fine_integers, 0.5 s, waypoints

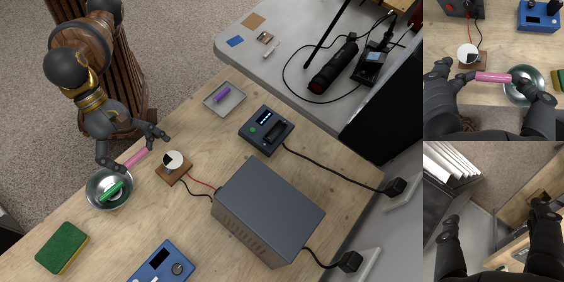R 700 -237 154, 0 0 -100, 0 100 0, 126, tips 0 -75 145, 23 74 147, 0 74 147, -23 74 147. L 684 299 95, 43 44 -79, 71 -71 0, 60, tips 0 40 141, 23 -78 145, 0 -37 143, -23 -78 145. Camera 973 422 706, -47 8 -88, 6 100 6
69975,-23692,15361,0,31410,-5,12610,0,-7530,14509,2303,7362,14674,0,7362,14674,-2303,7362,14675,68444,29875,9532,-25456,-10543,-8679,5954,0,3994,14113,2303,-7775,14489,0,-3729,14262,-2303,-7807,14540

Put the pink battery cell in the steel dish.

69904,-23780,15353,15,31415,-3,12610,0,-7528,14510,2303,7361,14675,0,7360,14675,-2303,7361,14675,73496,23986,7606,-25474,-10548,-8754,4454,0,2989,13917,2303,-7831,14472,0,-2174,13960,-2303,-7798,14546
